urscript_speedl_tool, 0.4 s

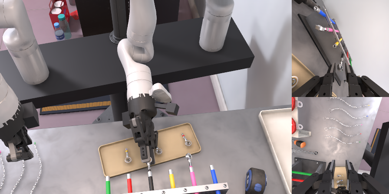R -258 594 290, 0 100 0, -29 0 96, 27. L -1 711 325, 11 14 -98, -40 -90 -17, 25. Camera 1609, -1 82 57, 100 1 0

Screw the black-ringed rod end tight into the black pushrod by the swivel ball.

speedl(in_tool([0.000, 0.000, 0.000, 0.00, 0.00, 0.00]), a=5) # right
rq_move(174) # right
speedl(in_tool([0.000, -0.001, 0.000, -0.02, -0.01, -0.51]), a=5) # left
rq_move(229) # left
